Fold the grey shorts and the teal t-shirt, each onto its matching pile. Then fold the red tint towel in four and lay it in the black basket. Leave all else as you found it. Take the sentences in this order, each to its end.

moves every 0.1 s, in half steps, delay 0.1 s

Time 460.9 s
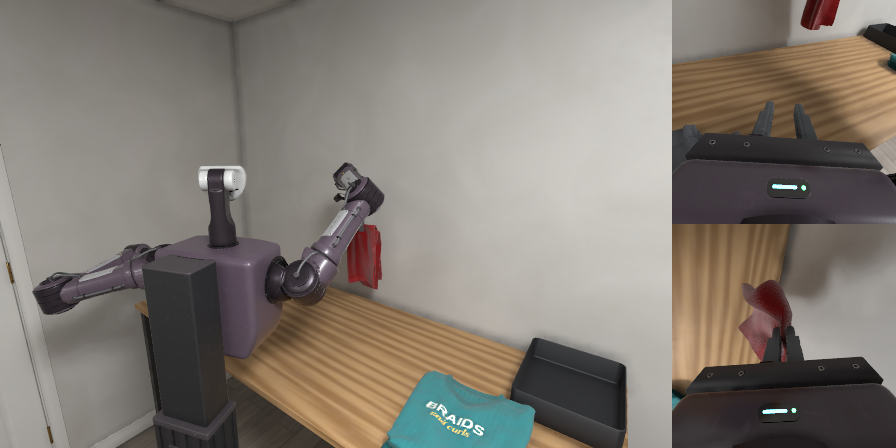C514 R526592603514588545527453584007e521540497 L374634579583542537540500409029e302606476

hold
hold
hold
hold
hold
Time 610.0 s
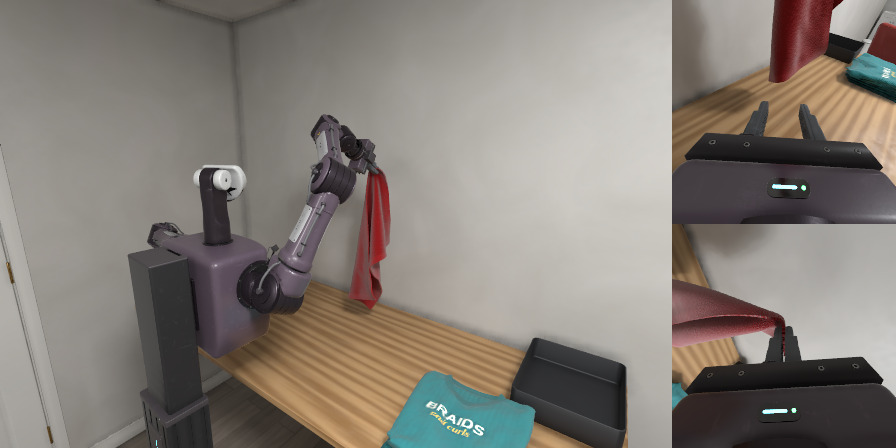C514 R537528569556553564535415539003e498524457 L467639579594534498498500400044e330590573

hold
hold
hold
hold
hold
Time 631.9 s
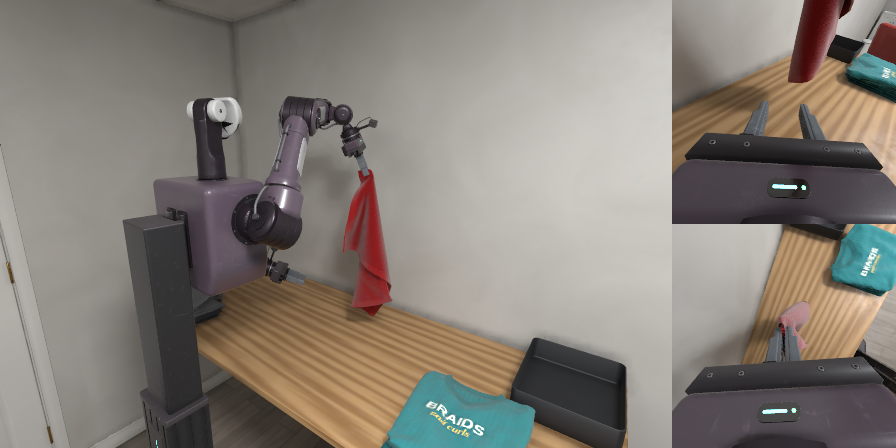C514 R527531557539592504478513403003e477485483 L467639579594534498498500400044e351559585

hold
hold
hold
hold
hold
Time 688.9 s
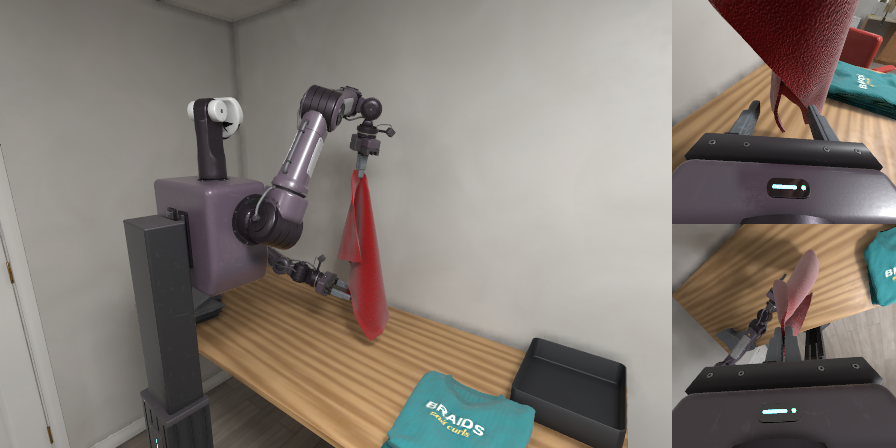C514 R519530544484598514546519413003e491481468 L515642554592529475473501404068e392575585

L500498504500500500460
L500498509500500500460
L499498506500500500460
hold
hold
L499498497500500500460
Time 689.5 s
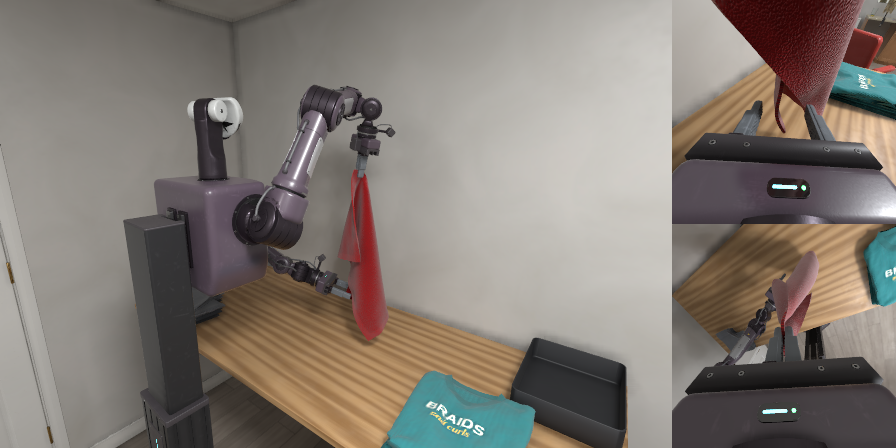C514 R519530544484598514546519413003e491481468 L515642556592529474473500404054e392575586

L499498497500500500461
hold
hold
hold
hold
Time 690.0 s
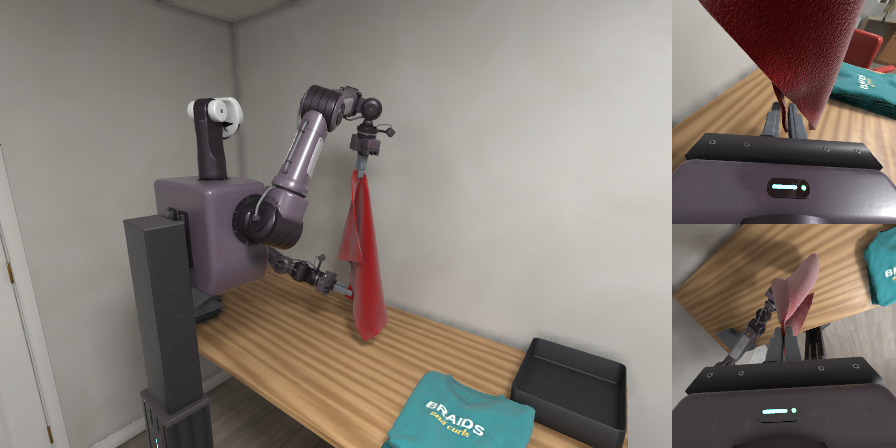C514 R519530544484598514546519413003e491481468 L515642556592529474473500404004e392575586

hold
hold
hold
hold
hold
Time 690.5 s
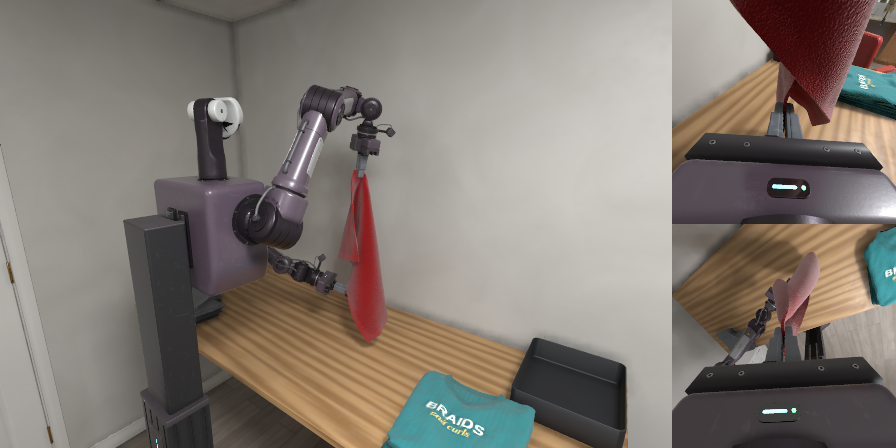C514 R519530544484598514546519413003e491481468 L515642556592529474473500404003e392575586

hold
hold
hold
hold
hold
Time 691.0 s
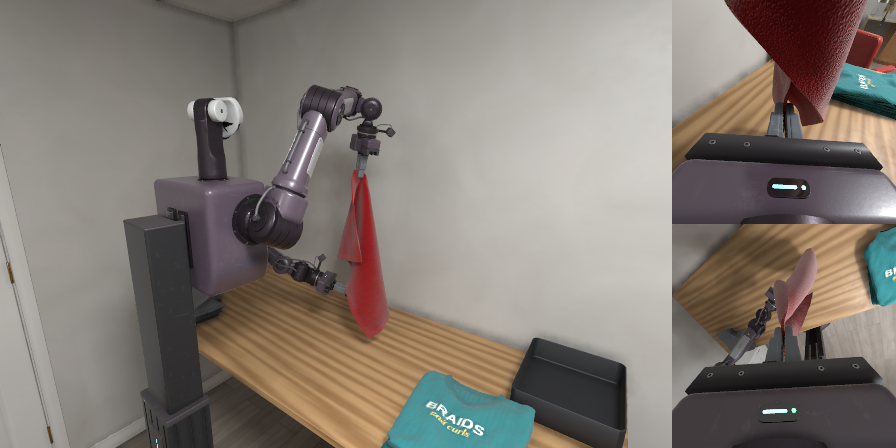C514 R519530544484598514546519413003e491481468 L515642556592529474473500404003e392575586

hold
hold
hold
hold
hold
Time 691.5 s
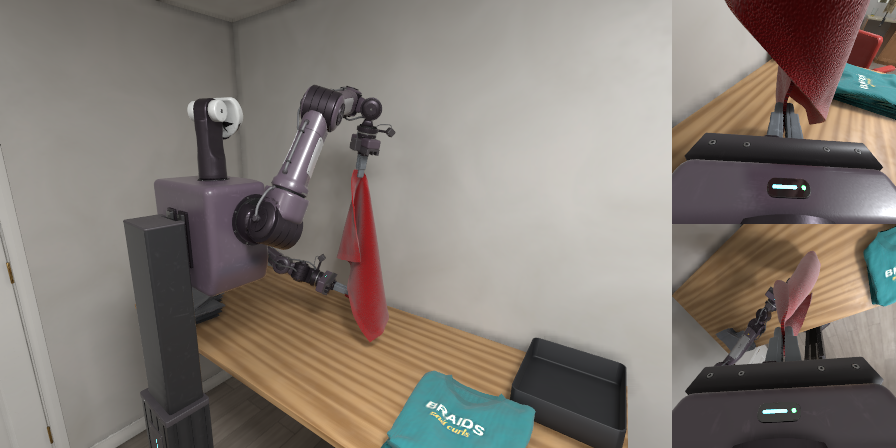C514 R519530544484598514546519413003e491481468 L515642556592529474473500404003e392575586

hold
hold
hold
hold
hold
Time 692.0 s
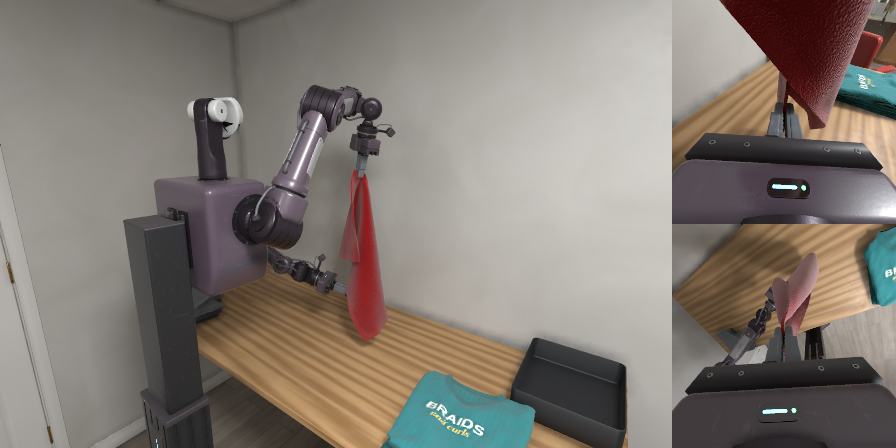C514 R519530544484598514546519413003e491481468 L515642556592529474473500404003e392575586

hold
hold
hold
hold
hold
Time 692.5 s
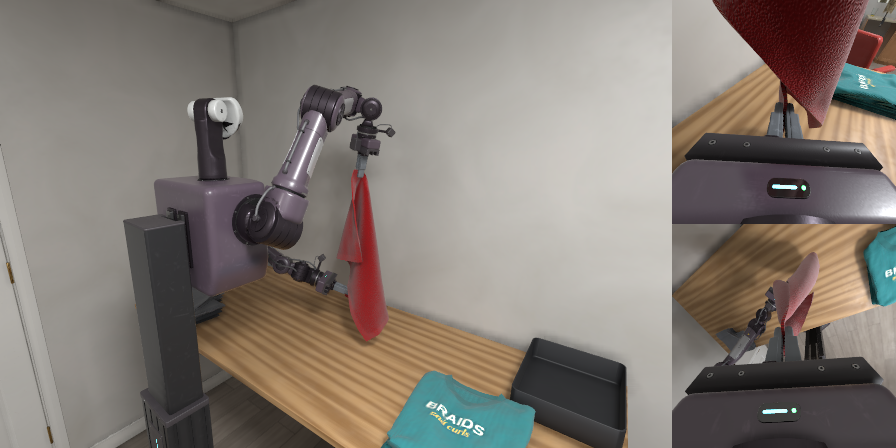C514 R519530544484598514546519413003e491481468 L515642556592529474473500404003e392575586

hold
hold
hold
hold
hold
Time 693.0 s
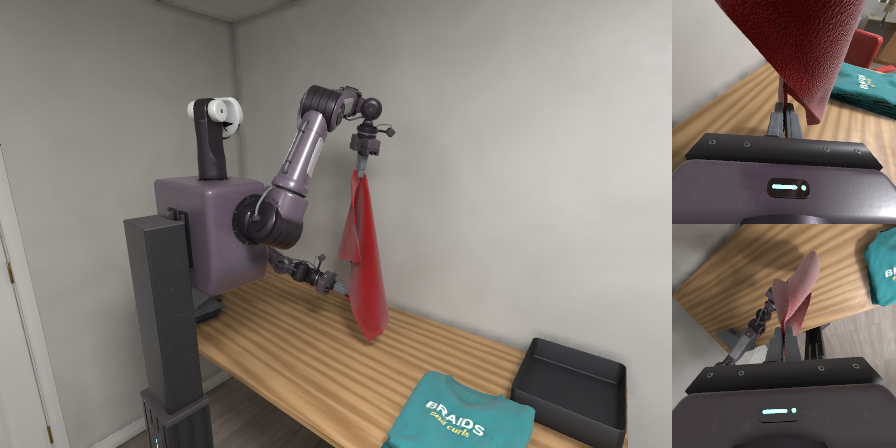C514 R519530544484598514546519413003e491481468 L515642556592529474473500404003e392575586

hold
hold
hold
hold
hold
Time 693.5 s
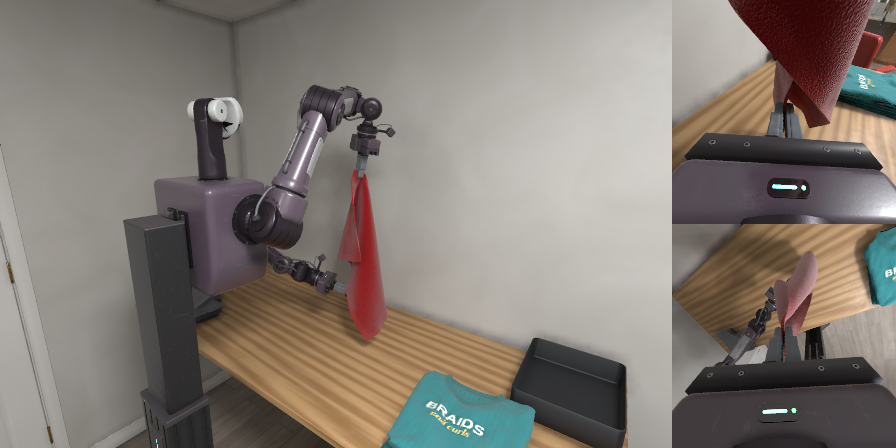C514 R519530544484598514546519413003e491481468 L515642556592529474473500404003e392575586

R500500496502494496500 L496496503
R501502494501486494500 L496496509501504503500
R501504489502480492500 L496496513503506504500
R501504489503478490500e503496481 L493494519503508504500
R504504488503476490500e501494480 L492494521502508505500
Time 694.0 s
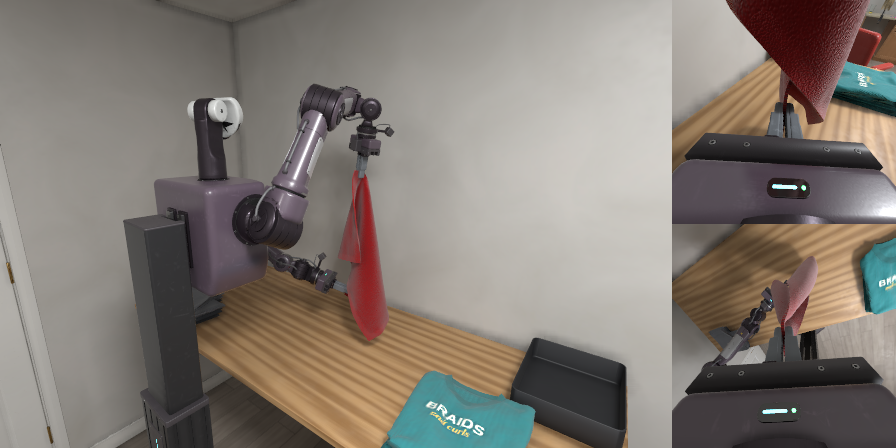C514 R520531544486598513552518417003e492481466 L515642557591530473471501404003e391574586

R502504487503474490500e503496486 L494494521504508506500
R502506487505474489500e508498488 L496494521504508504500
R504506488504474488500e504500487 L496494521503510504500
R503504490503474490500 L495496520502510505500
R501504489503474490500 L495496520504508506500
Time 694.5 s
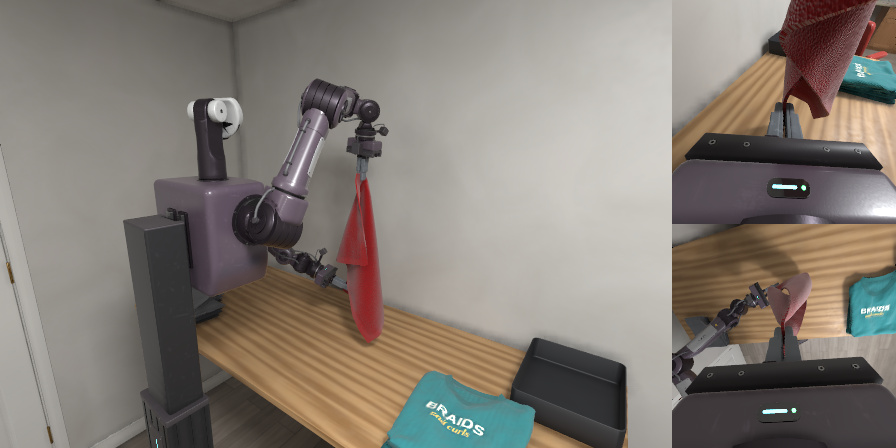C514 R521533541494599514574514434003e493479459 L513641564587536466463502407003e391569588

R501504489503474490500 L495496520504508504500
R501504489503474490500 L495494520504510504500
R504506488504476488500e516506490 L493494519503510504500
R504506488505474489500 L493492519503508504500
R505506489503474490500 L490494520504508506500
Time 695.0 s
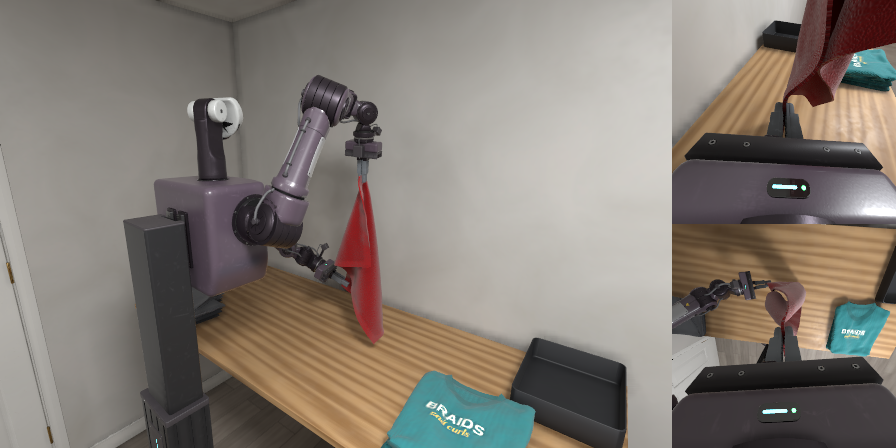C514 R522534539500599515589507455003e495479454 L512639571582541461456503410003e392565589

R503506490503474490500e517506493 L488492519504510506500
R503506490503474490500e525510490 L484492519503510504500
R505508489503474490500e520510487 L485492517503508504500
R505508489503476490500e519510489 L483492516504508504500
R505508489503476490500e521512488 L480490517504508504500
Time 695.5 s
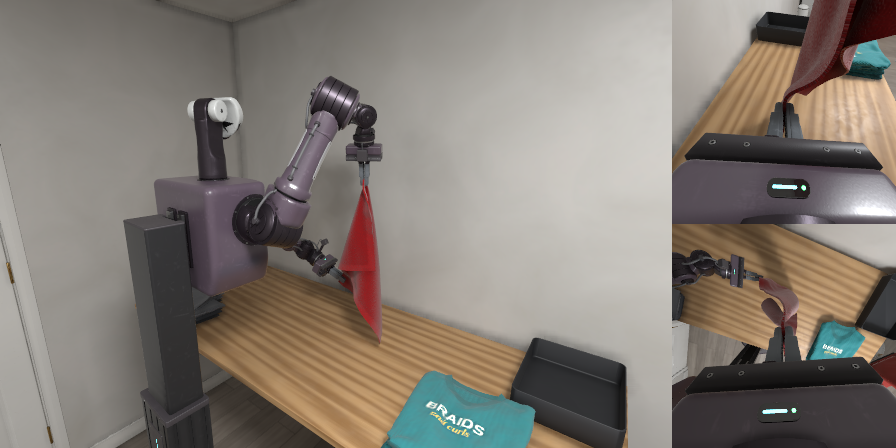C514 R523536537504598519597501476003e499481448 L509638576578545456450503414003e392560590

R508512488501474489500 L476488517507506508500
R509516487498474490500 L472490520512504513500
R509518487496474491500e513508500 L470486521515502514500
R512522486496474491500e521514502 L467484521516502513500
R513528482496474491500e521514497 L463482524516502513500
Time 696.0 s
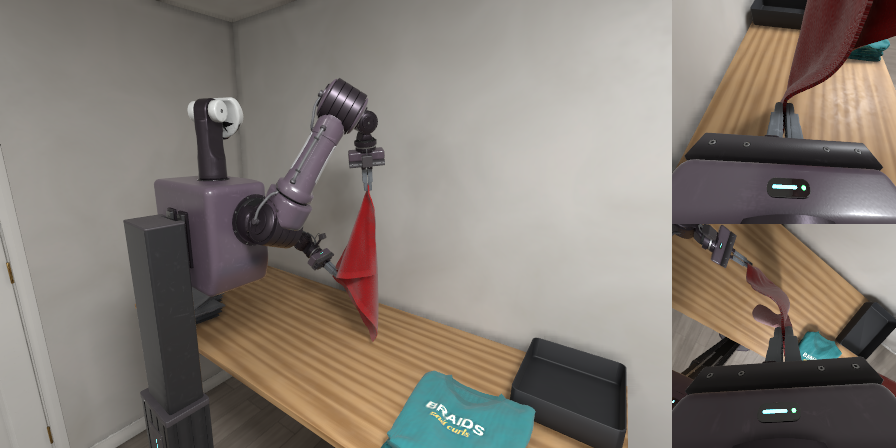C514 R526541534509598520600490502003e503483444 L502635582571556457445505417003e390552591

R513530482496474491500e522514496 L461480525515502514500e479468503
R513534482496474491500e527518496 L459474524515502514500e472474502
R516536481496474491500 L457474523515502514500e475476501
R516536481496474491500 L457472523516500513500
R515538483497474492500e523516494 L457470523516500513500
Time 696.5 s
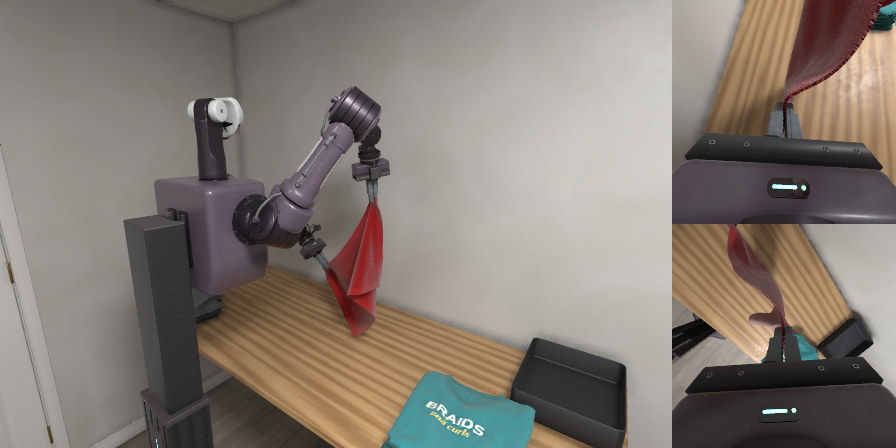C514 R530549531512598519595484525003e510487441 L492630589563569465444510418003e382542592

R513538482497474492500e531522496 L458470521515502514500e483474498
R515540483496474491500e526522497 L461472521515502514500e484480496
R514542485496476491500e525524499 L462472519517502515500
R512540486496478494500e528528498 L462470517517500515500
R511540487497482496500 L465468512517500515500e494474495
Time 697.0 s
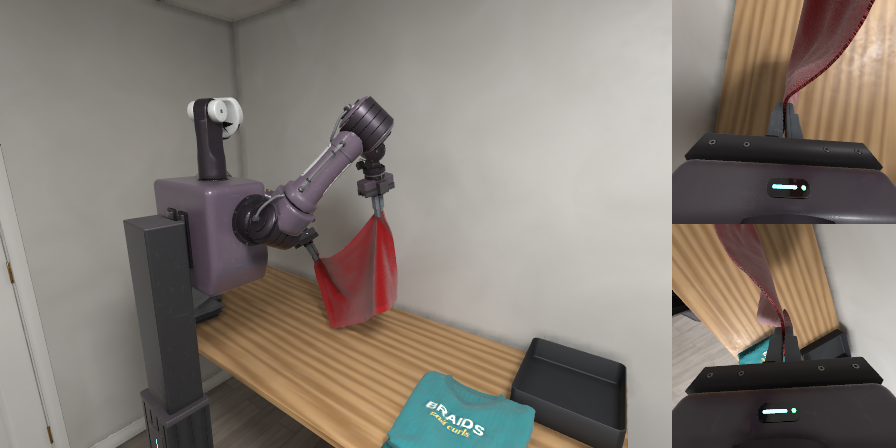C514 R535562526516597518583477550003e516493438 L479622596551583477441515420003e375534591

R511542487499486497500 L463466511519500516500e491482496
R510544489499488497500 L462462508519500516500
R509548491497490496500e524526505 L464462504519500516500
R511550492499490497500e529534505 L464460504521498517500
R511550492499488497500e525530504 L462460504521498517500
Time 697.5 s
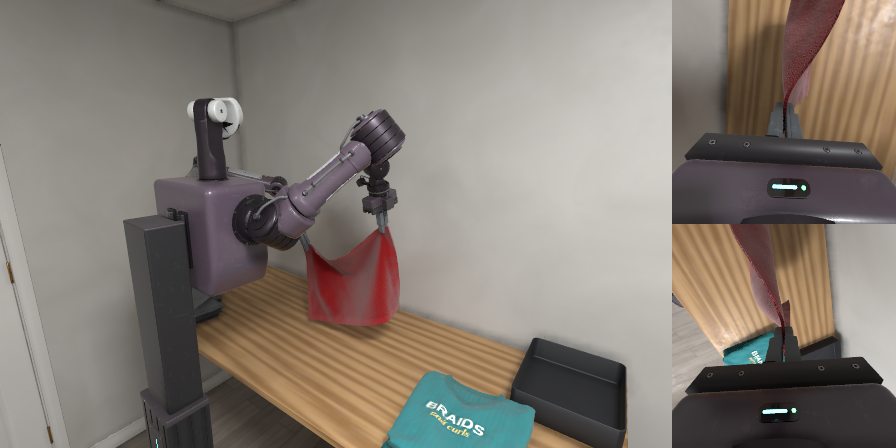C514 R539574524516597518575476561003e522499437 L470612599538592492439519423003e372526589

R513550493499488497500 L462458501519498516500
R511550492498488499500e521528508 L462456501519500516500
R509550491498488499500e523538507 L462458501519500516500
R510548494499488497500e524540505 L462460504519498516500
R508540493499490497500e519532507 L470466503516498513500
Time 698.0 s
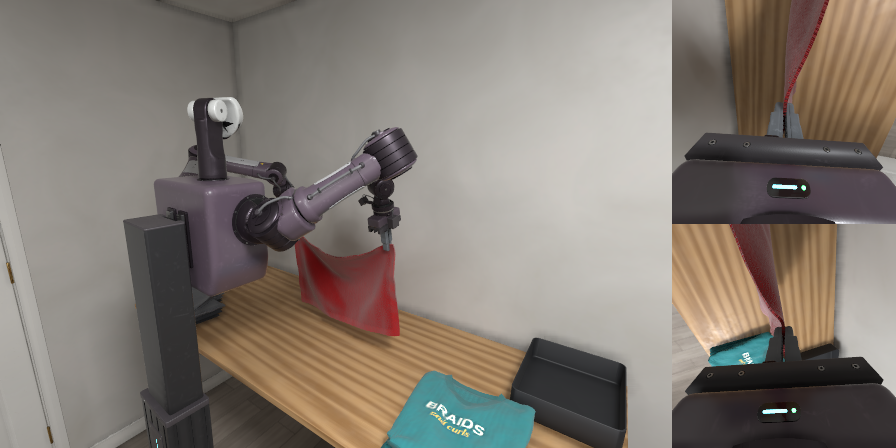C514 R543589523515597518568476570003e529508436 L459601600523597510437523426003e370516585

R505526494499494497500e513522506 L478476500511500510500
R502512496 L487488500
L496494500502500501500
R496498498
hold
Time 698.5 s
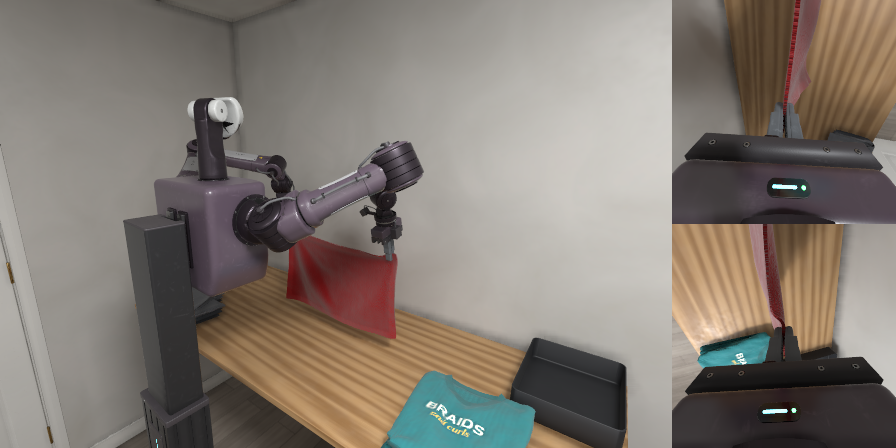C514 R544596522516597519564475573003e532513436 L455595601516597518436524427003e371512583

hold
hold
R498498499
R497498501
hold
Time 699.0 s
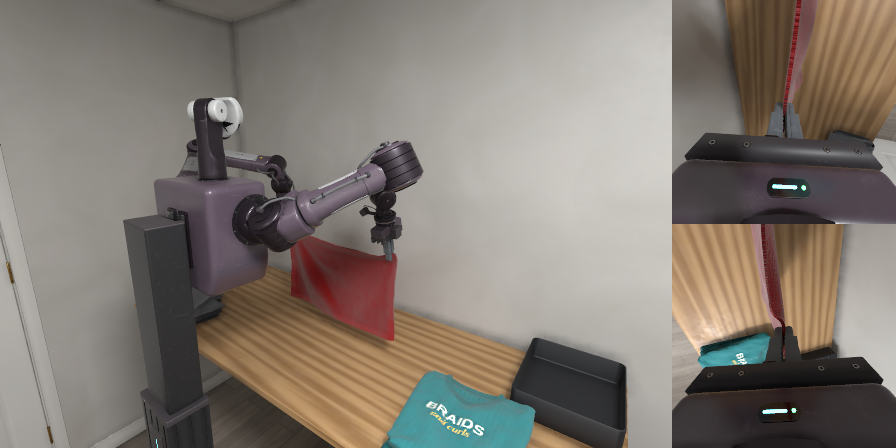C514 R544596522516597519564475573003e532513436 L455595601516597518436524427003e371512583

L496500498
hold
hold
hold
hold
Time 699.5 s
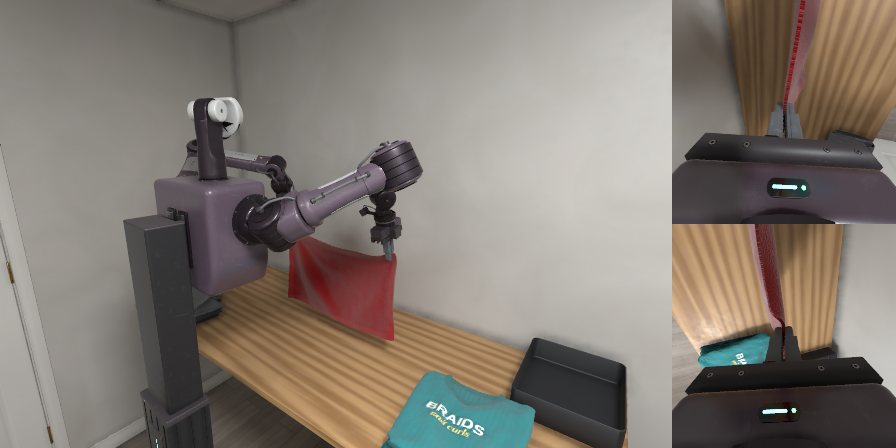C514 R544596522516597519564475573003e532513436 L455596601516597518436524427003e371512583

hold
hold
hold
hold
hold
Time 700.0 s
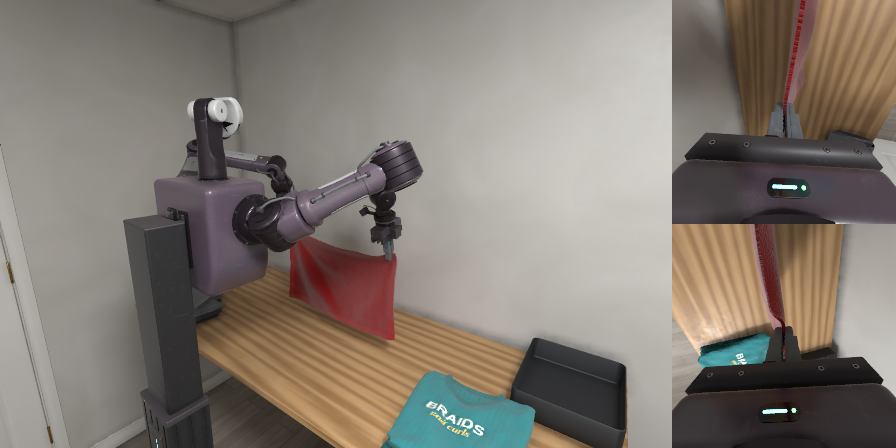C514 R544596522516597519564475573003e532513436 L455596601516597518436524427003e371512583

hold
hold
hold
hold
hold
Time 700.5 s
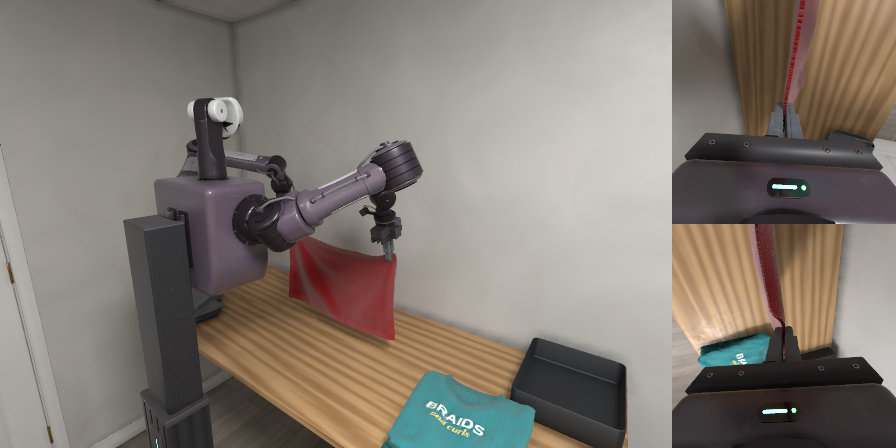C514 R544596522516597519564475573003e532513436 L455596601516597518436524427003e371512583

hold
hold
hold
hold
hold
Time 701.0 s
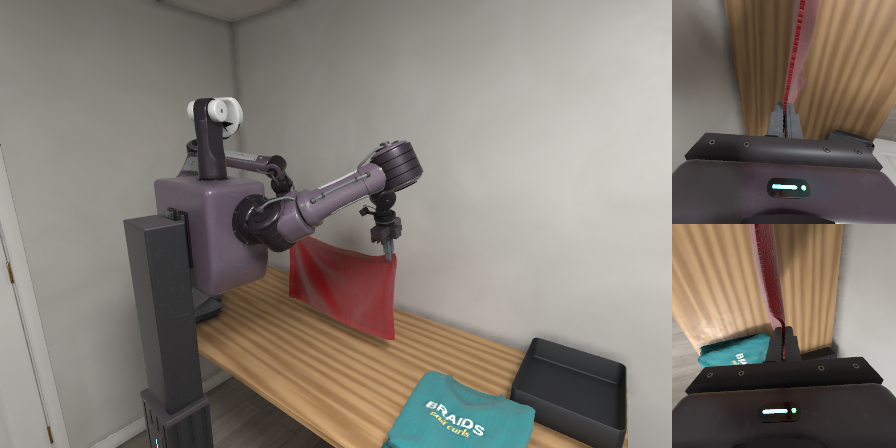C514 R544596522516597519564475573003e532513436 L455596601516597518436524427003e371512583

hold
hold
hold
hold
hold
hold
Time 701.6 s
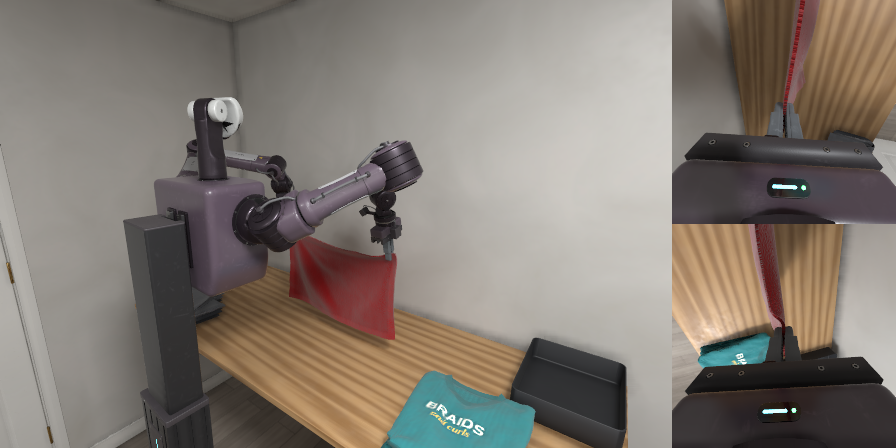C514 R544596522516597519564475573003e532513436 L455596601516597518436524427003e371512583

hold
hold
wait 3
R494502495 L494502495
R488506487 L488506487501500498500
R485510481501498498500 L484512483504500497500
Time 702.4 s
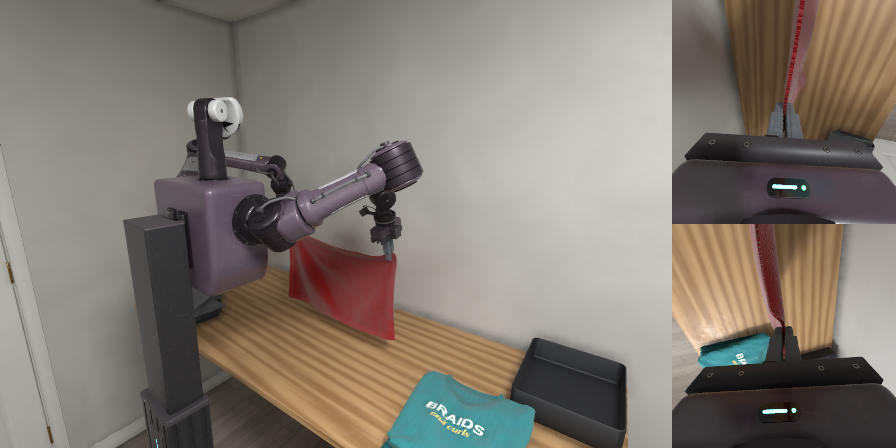C514 R544596522516597519564475573003e532513436 L454596601516597518436524427003e371512583

R482514478504498497500 L479514480
R479516476504500497500 L478516478504500497500
R480516477 L478516478
R480516477501500498500 L479518480502500496500
R480518477502500496500 L478518482502500496500
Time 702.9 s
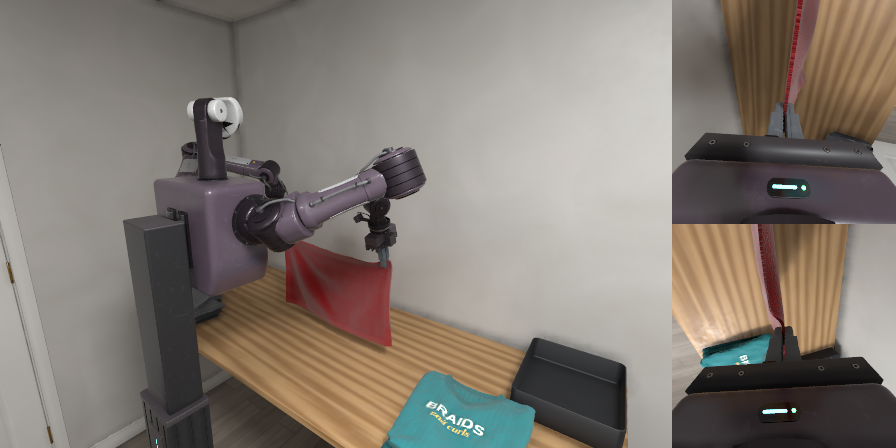C514 R539600517518596521563473573003e532517430 L449600595518596521437527428003e365515583

R480518477e508528479 L477516479504500497500
R481516475504500497500 L478516478
R481516475 L479516479504500497500
R481516475502498496500 L479516479
R480516477502498496500 L477516479504502497500
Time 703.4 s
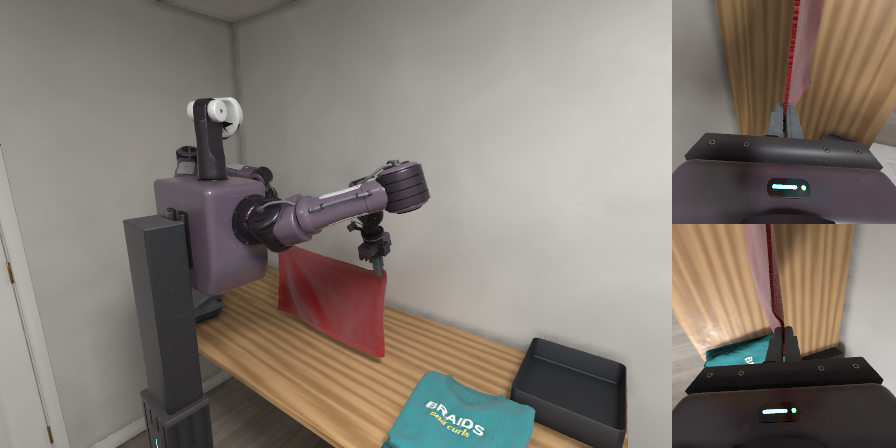C514 R534605510520595523563470572003e533523424 L444605590520595523438531428003e360519583

R480516477504500497500 L477518479e482526504
R480516477 L477518479504500497500e484528505
R482516478502500496500e503526486 L479516480
R485514481e504526488 L483512485
R490510484501500498500e500514491 L486510488503500499500
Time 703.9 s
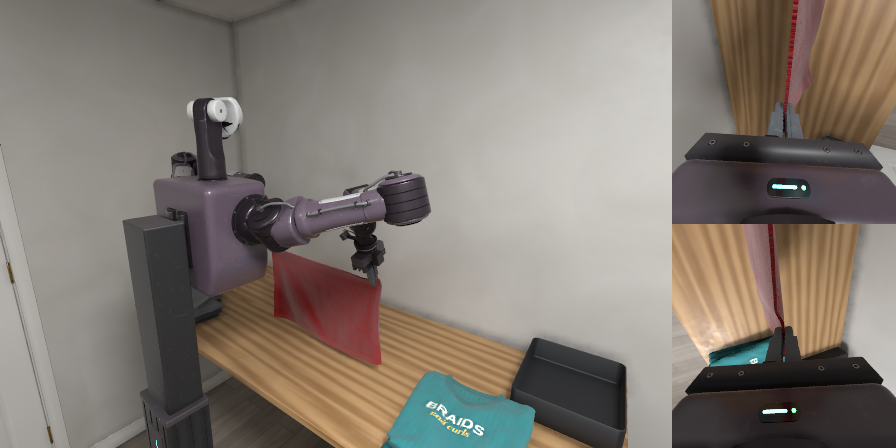C514 R530610505521594525562467571003e533529418 L439610585522594525438533429003e355524584

hold
hold
hold
hold
R499498497
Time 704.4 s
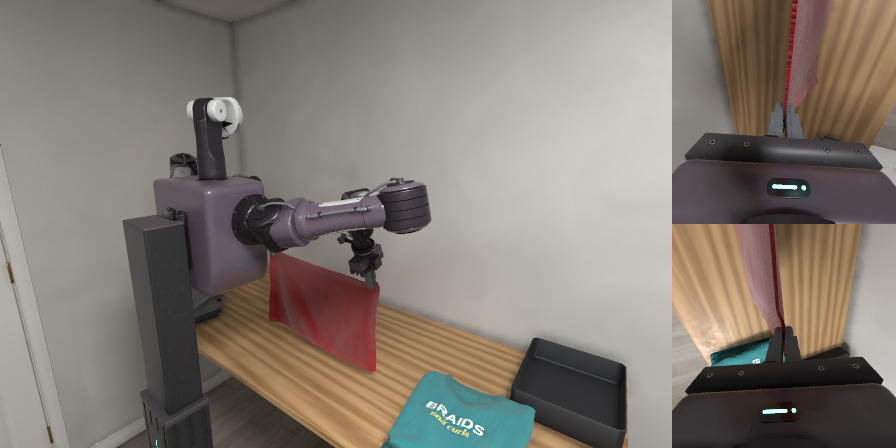C514 R528612503522594526562466571003e533531416 L437612583523594526438534430003e353525584

hold
hold
hold
hold
hold
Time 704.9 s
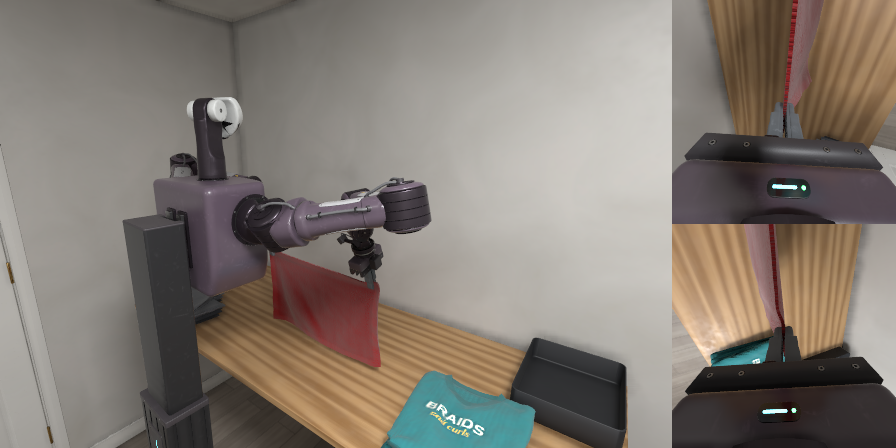C514 R528612503522594526562466571003e533531416 L437612583523594526438534430003e353525584

hold
hold
hold
hold
hold
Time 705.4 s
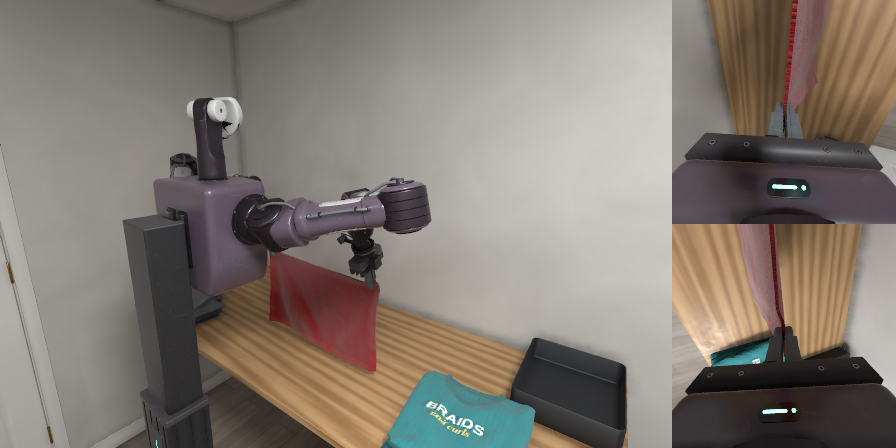C514 R528612503522594526562466571003e533531416 L437612583523594526438534430003e353525584

hold
hold
hold
hold
hold
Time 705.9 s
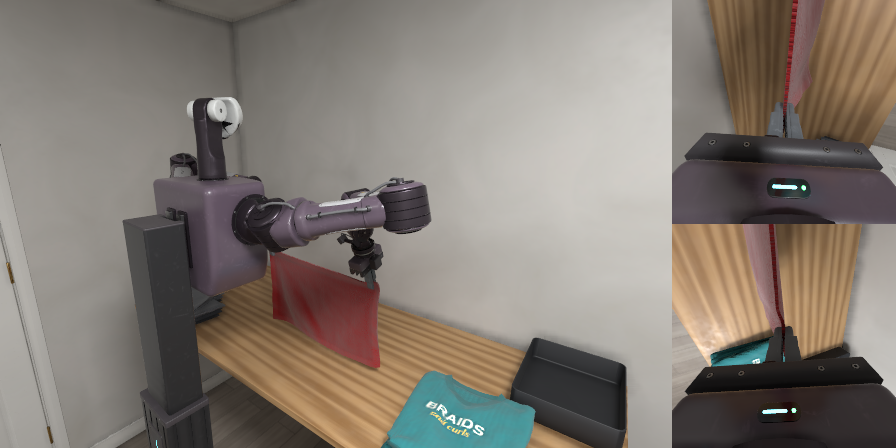C514 R528612503522594526562466571003e533531416 L437612583523594526438534430003e353525584

hold
hold
hold
hold
hold
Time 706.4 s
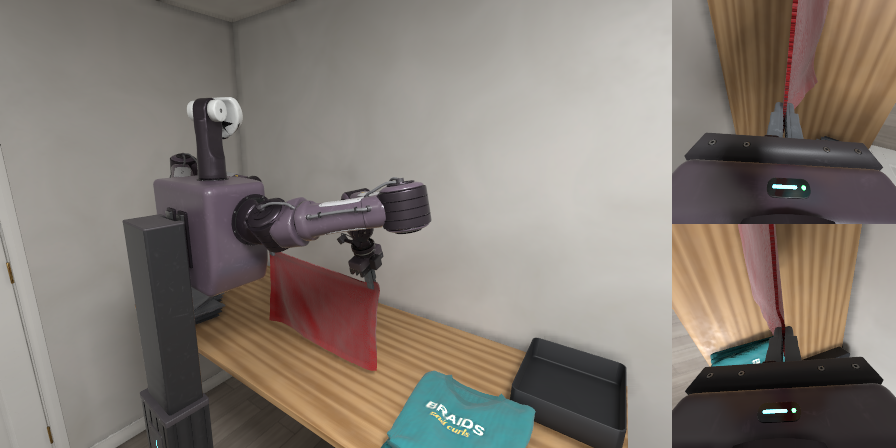C514 R528612503522594526562466571003e533531416 L437612583523594526438534430003e353525584

hold
hold
hold
hold
hold
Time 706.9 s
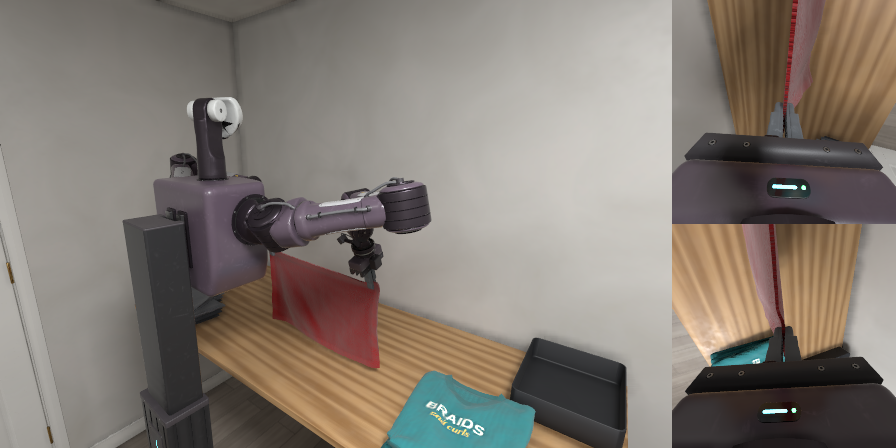C514 R528612503522594526562466571003e533531416 L437612583523594526438534430003e353525584

hold
hold
hold
hold
hold
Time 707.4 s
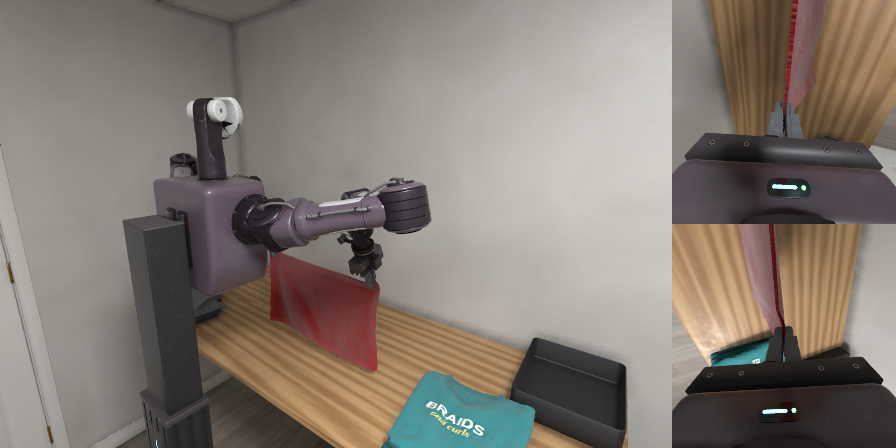C514 R528612503522594526562466571003e533531416 L437612583523594526438534430003e353525584

hold
hold
hold
hold
hold
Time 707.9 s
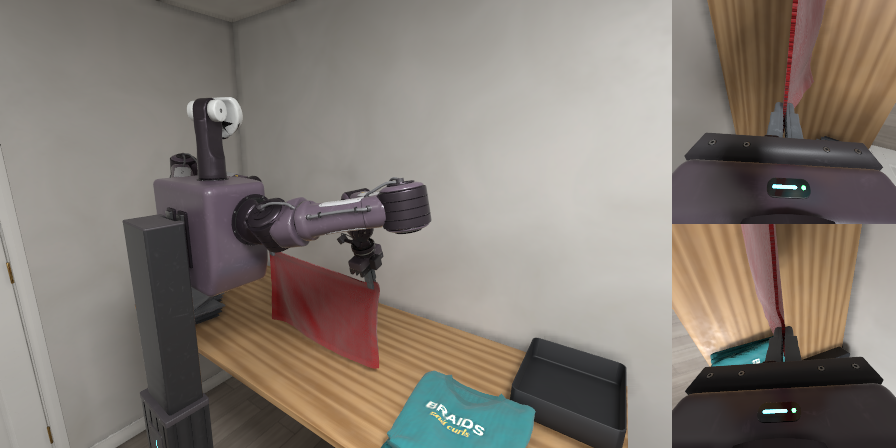C514 R528612503522594526562466571003e533531416 L437612583523594526438534430003e353525584

R500502500 L499502502
R502508501 L501506503500500500500
R505512503 L502512505
R507516504498500499500 L503516508e508514506
R506518505 L503516508500500500500e513516506
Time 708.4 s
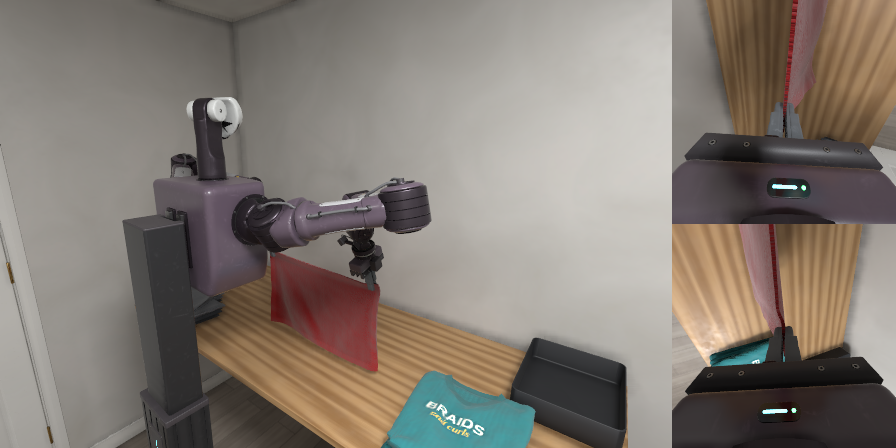C514 R529614503522594526562466571003e533531417 L437614583523594525438534429003e354526584

R506518505 L504516509e513512506
R506516505e506510514 L504516509500500500500e514510507
R508514506498500499500e508512515 L506514510e517506506
R512514508 L510512512499500502500e519502507
R513514513497500501500 L511512514
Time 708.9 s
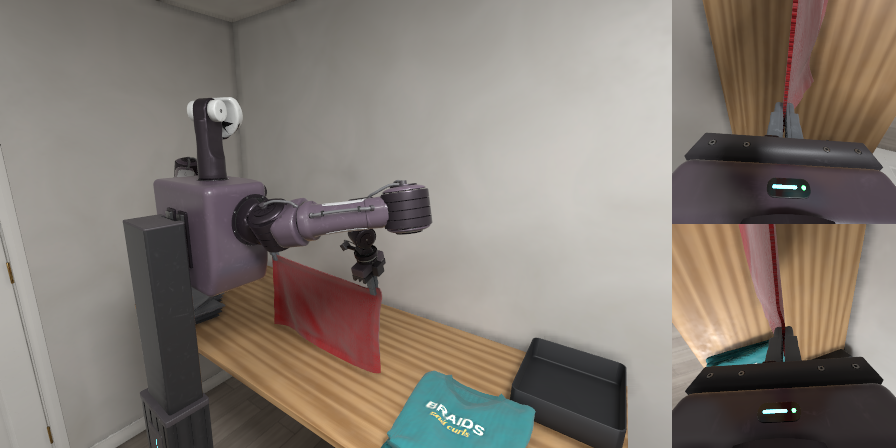C514 R531619505522595524562467571003e535533420 L439619586522594524438533429003e356529586

R518512518 L515510519499498502500
R520510519497500501500 L516510521
R520510519 L518508522499500502500
R520510519499500502500e507512526 L518510522
R520512519497500501500e509514527 L518512522499500502500
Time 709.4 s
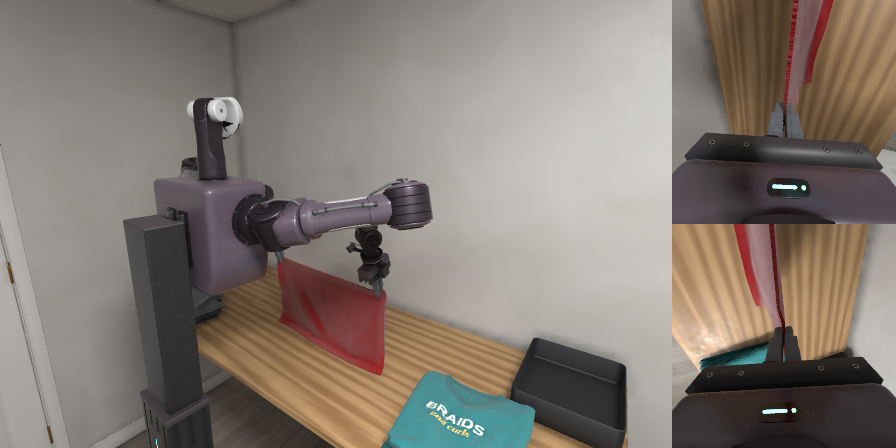C514 R535622511520595523563470572003e537532426 L444622591520595523438530428003e362529588

R518514518497500501500e507504530 L517512520498500504500
R518514518497500501500 L517514520
R518516518497500501500 L516516521499500502500
R518518518496500503500 L514518521496500503500
R518520518496500503500 L514520521e528522507
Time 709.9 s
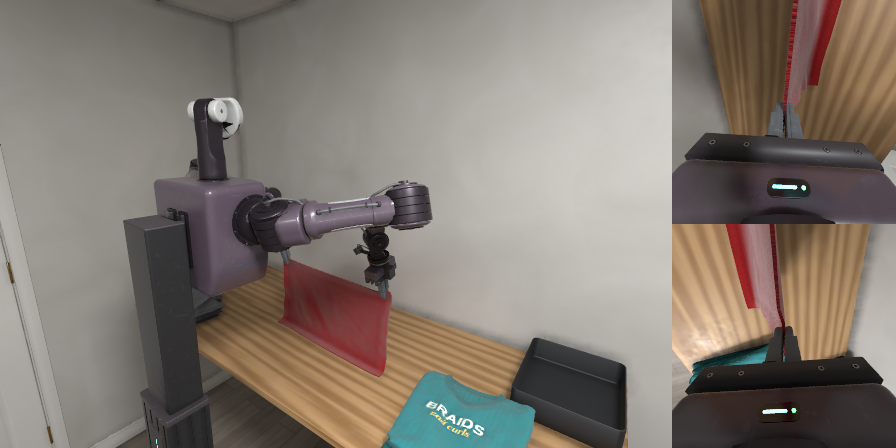C514 R541627516518596521563473572003e538534433 L449627597518596521437527427003e369530589

R517520520497500501500 L517520520499502502500e528522507
R518522518497500501500 L517520520498500504500e530516506
R518522518496500503500 L516520521496500503500e536514504
R518522518496500503500 L516522521496500503500e532508503
R518524518495500502500 L516524521498500504500
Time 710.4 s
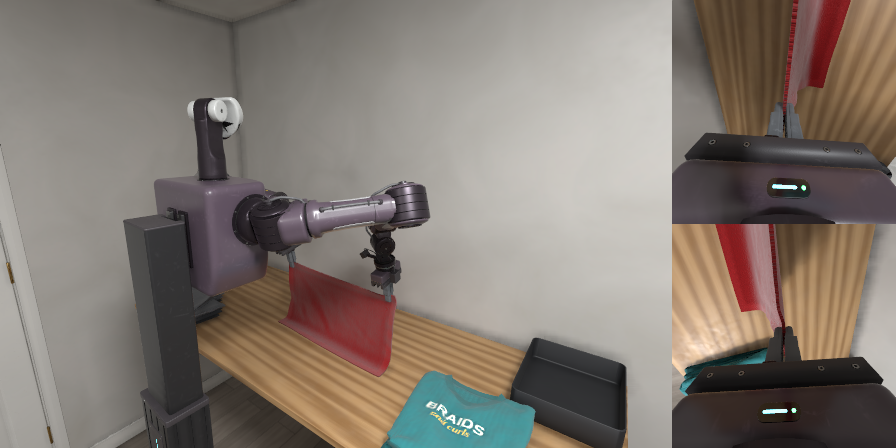C514 R545632522516597518564476573003e539536441 L453632602516597518436524427003e375535591

R518524518 L517524520498500504500
R520524519497500501500 L517524520
R520526519496498503500 L516524521496500503500
R518524518496498503500 L516524521
R518524518496500503500 L516524521498500504500
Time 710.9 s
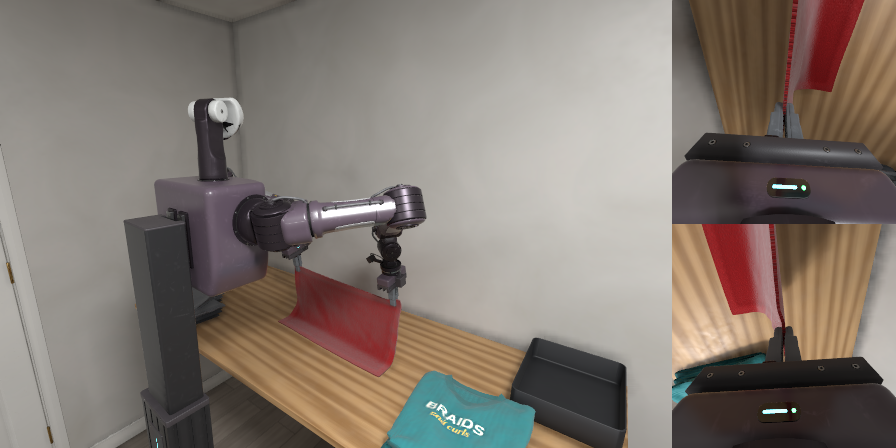C514 R551640528513598515564480574003e539538451 L459640608513598515436520426003e384538591

R518524518 L514524521498500504500
R518524518497500501500 L516524521
R519524516497500501500 L517524520499500502500
R520524519497500501500 L517522520496500503500
R520526519497500501500 L516524521
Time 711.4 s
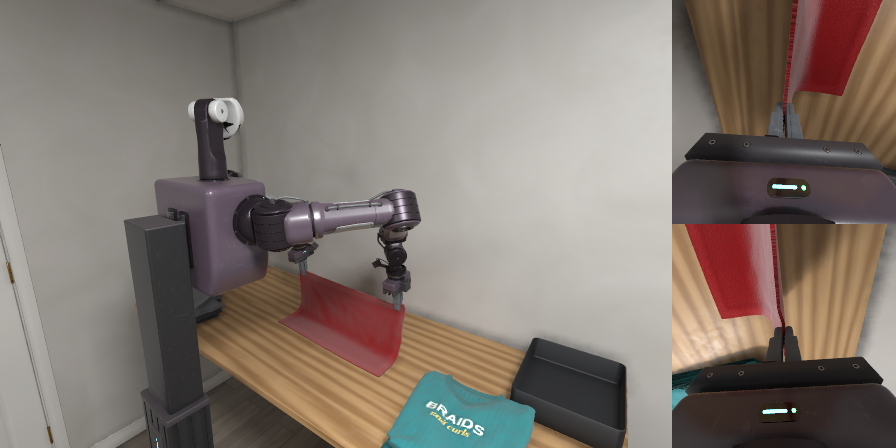C514 R556647534511599513565483574003e538542460 L464647614511599513435517426003e392542591

R518524518496500503500 L516524521499500502500
R518524518 L514524521498500504500
R518524518497500501500 L517522520
R519524516497500501500 L517522520499500502500
R518522518497500501500 L516524521499500502500
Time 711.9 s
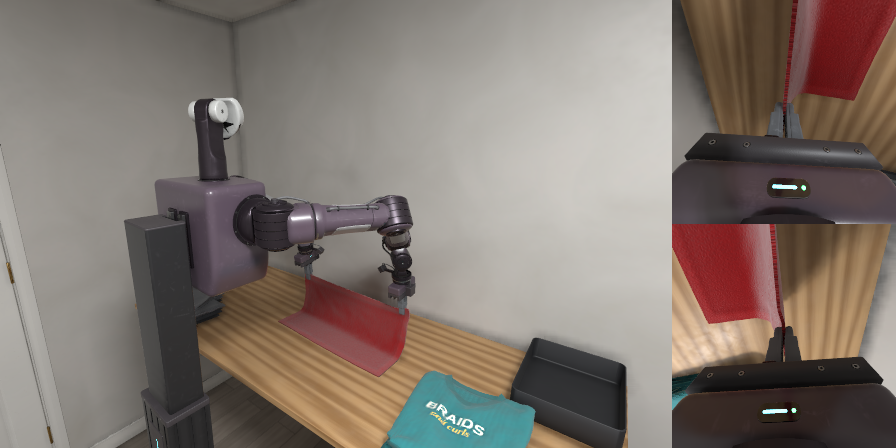C514 R561655540509599510565486575003e535548470 L469655620509599510435514425003e402547589

R518522518497500501500 L516524521499500502500
R518524518497500501500 L514522521498500504500
R515518514 L510518516
R510512507498500499500 L506512510
R504504502 L500504504500500500500
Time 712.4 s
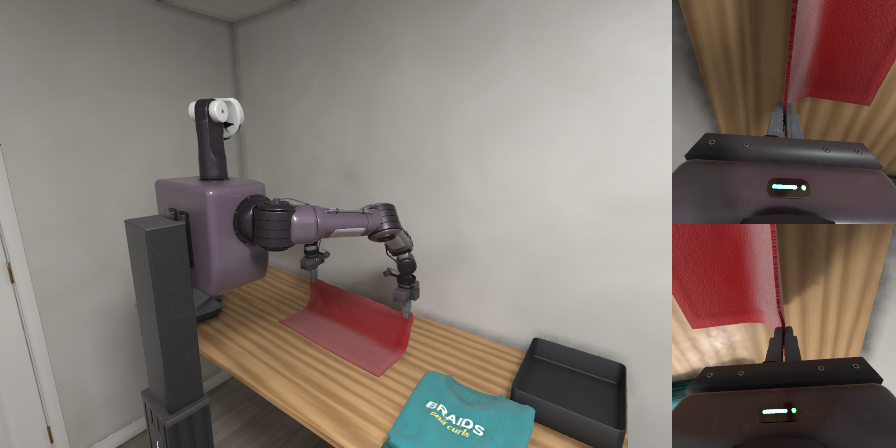C514 R566661546507599509565489575003e530555480 L474661626507599509435511425003e412555584

hold
R498496495
hold
hold
hold
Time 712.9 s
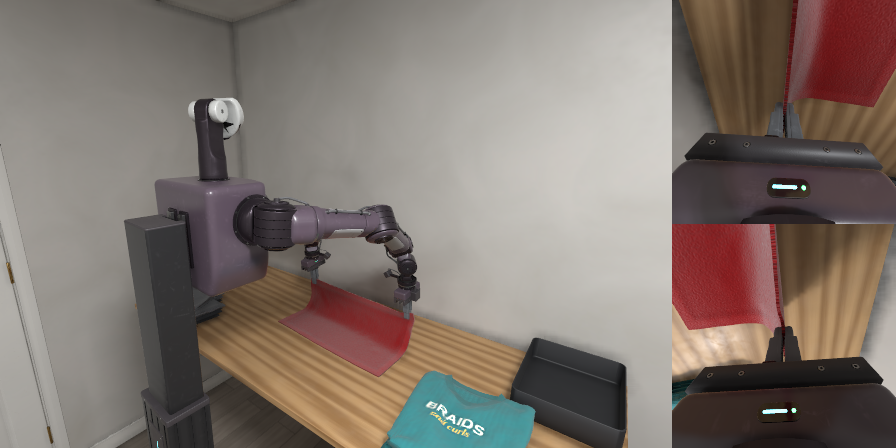C514 R566662546508599508565489575003e529556482 L475662626508599508435511425003e414556584

hold
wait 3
R494498490 L493498496
R487498485 L489498490
R484498479501502498500 L483498485503502499500
R478498473502502496500 L480498481504502497500
